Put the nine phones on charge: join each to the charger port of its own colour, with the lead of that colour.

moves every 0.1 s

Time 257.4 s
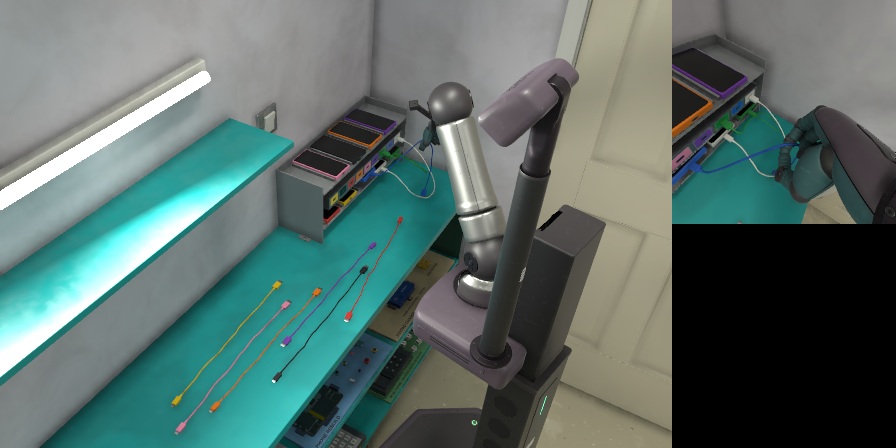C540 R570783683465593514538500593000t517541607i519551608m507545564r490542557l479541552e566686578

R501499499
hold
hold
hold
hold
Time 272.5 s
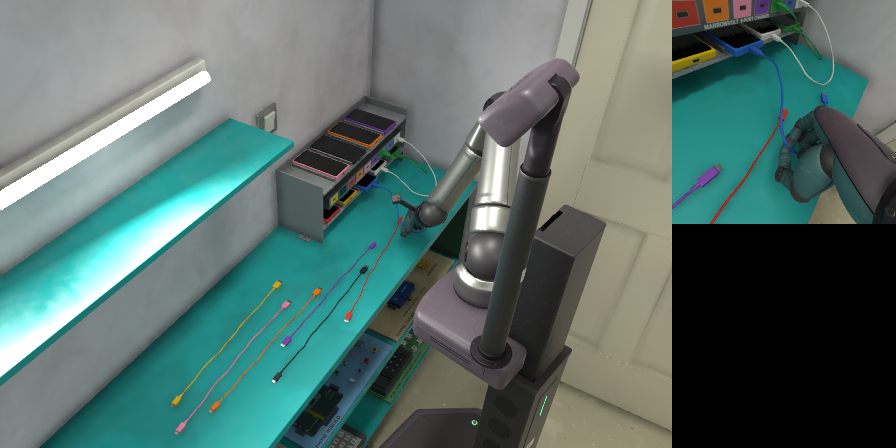C540 R555832639464593509525500597000t517542607i519551608m507545563r490543556l478542551e604704601

R501520498
hold
hold
hold
hold
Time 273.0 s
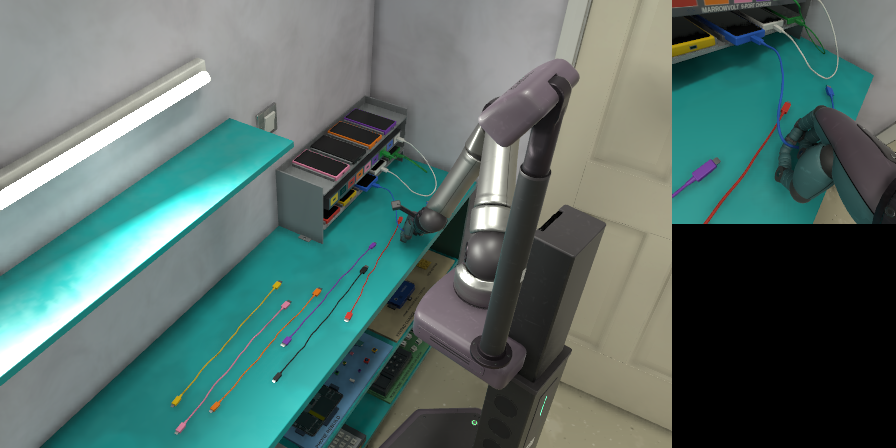C540 R555836639464593509525500597000t517542607i519551608m507545563r490543556l478542551e604709604

hold
hold
hold
hold
hold
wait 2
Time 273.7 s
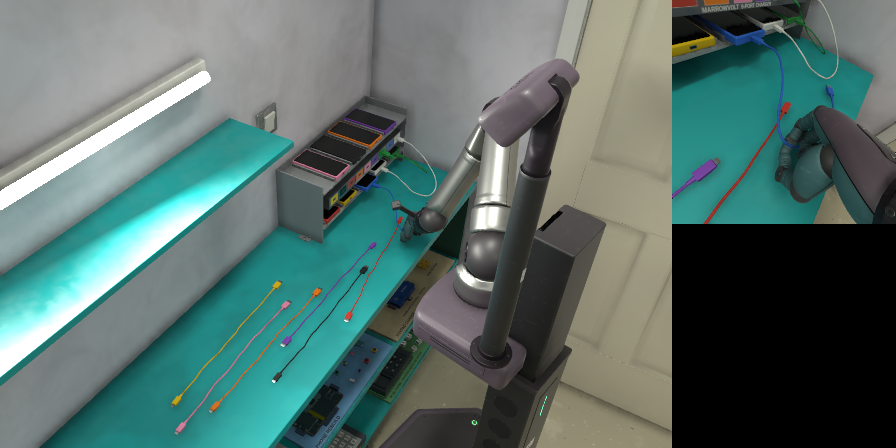C540 R555836639464593509525500597000t517542607i519551608m507545563r490543556l478542551e604709604

hold
hold
hold
hold
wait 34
Rt501505498i501496497m500500502r500500501l500500501
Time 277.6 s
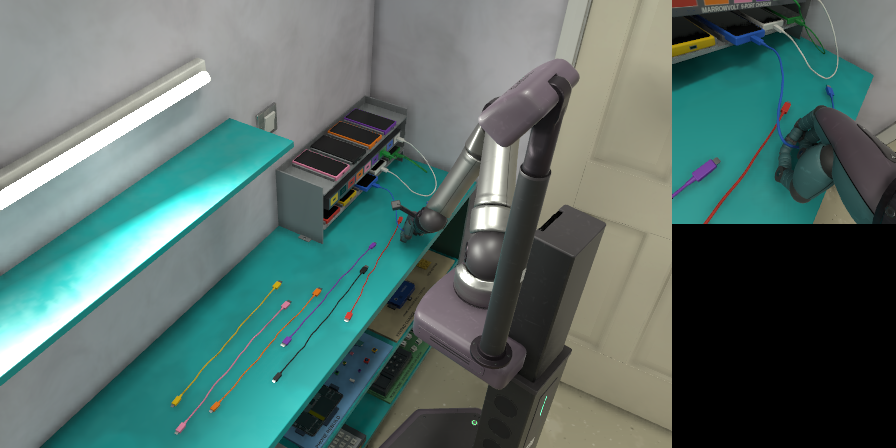C540 R555836639464593509525500597000t517542607i519551608m507545563r490543556l478542551e604709604

Rt499489505i498512503m500499505r500499504l500500503
Rt498474506i496527505m499499509r500498508l501498506
Rt498473505i496529505m499501507r500499505l501497507
Rt498481502m500500506
Rt500491499r500500502
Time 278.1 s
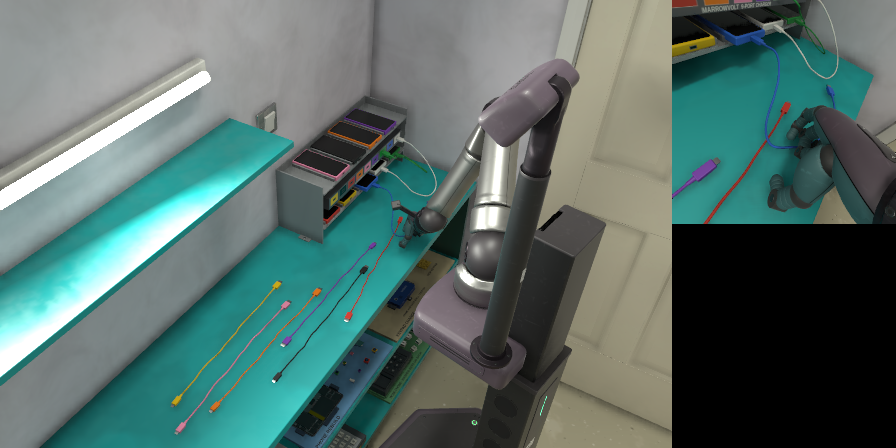C540 R555836639464593509525500597034t514513613i515581614m506544573r490541563l479539559e604709604

Rl500500501
R500499499r500500502
R500492500r500500502
R500481501t500501499i500498497r500499502
R499472506t502512494i502488494r500499501
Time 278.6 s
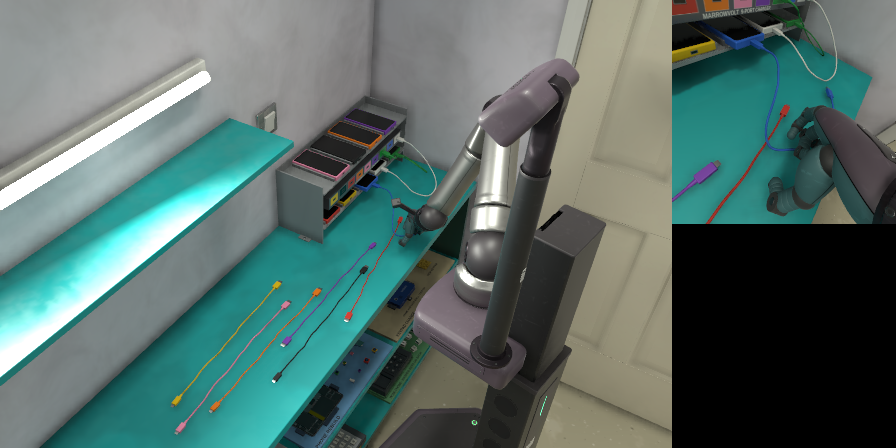C540 R555833639464593509525500597035t515512611i515580612m506544574r490540566l479539560e604707603

R498467511501501501500
R498474512501502501500t501509496i501492497
R498483508t500501499i500499499
Rt500496500i500499500
Rt501500500
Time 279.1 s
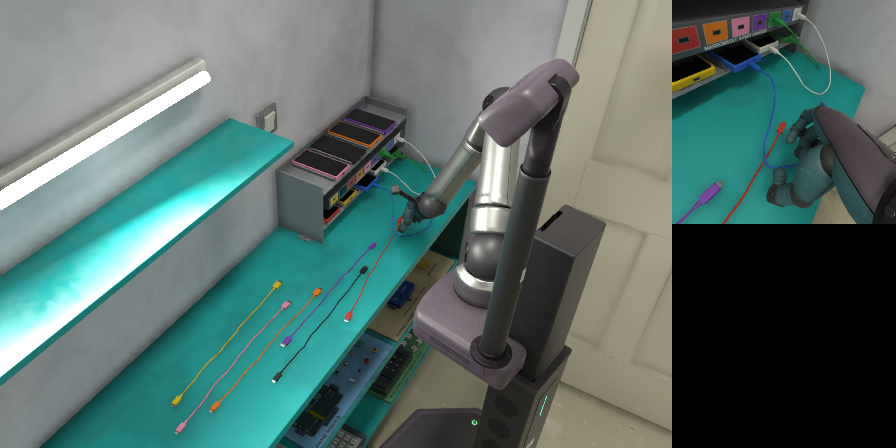C540 R554825642463592511527500596022t517521607i517570608m506544574r490540566l479539560e602699597

Rt500502500
hold
Rt500503499i501496499r500500499l500500499
Rt500501500i500499500r499500500l501500500
R501500499t500501500i500501500
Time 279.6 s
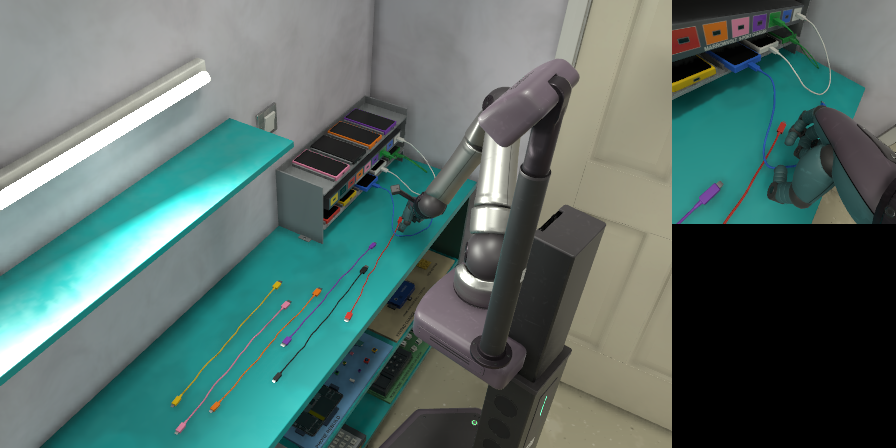C540 R554825642463592511527500596017t517524606i517568607m506544574r490540566l479539559e602699597

Rl500500501
hold
Rr501500500
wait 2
R498493513500504502500
R495486527501507503500
